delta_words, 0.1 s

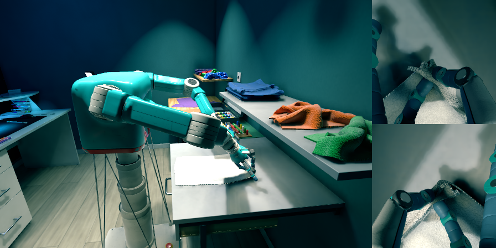R 280 489 772, 66 75 5, -75 65 11, 2, tips 0 -8 123, 83 0 119, 0 8 122, -75 0 122. L 269 491 979, 65 75 4, 73 -65 22, 3, tips 0 6 122, 75 0 122, 0 -11 120, -76 0 122. Base. Camera 1298, -1 33 94, 100 3 0

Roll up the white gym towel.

R right 29 down 10 away 1 ccw 1 close 2t500527478i502500498m500464467r500500500 L right 28 down 10 tipaway 1 close 3t500474478i501500500m500533472r500500500 B500500500
